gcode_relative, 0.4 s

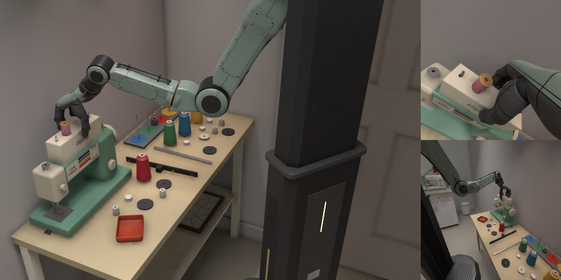R 482 495 280, 0 0 -100, 80 59 0, 55, tips 20 17 149, 30 91 150, 8 91 150, -13 48 79. Base. Camera -918 764 1102, 74 -41 -54, -48 -88 0

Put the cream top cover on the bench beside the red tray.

G91 G1 X0.0 Y0.0 Z0.0 A0.0 B0.0 C0.0 S37.1
M100 (thumb) 2.0 25.3 -6.6
M100 (index) -1.0 -16.4 -3.9
M100 (middle) -0.9 -16.4 -4.9
M100 (ring) 0.0 -0.7 -4.4
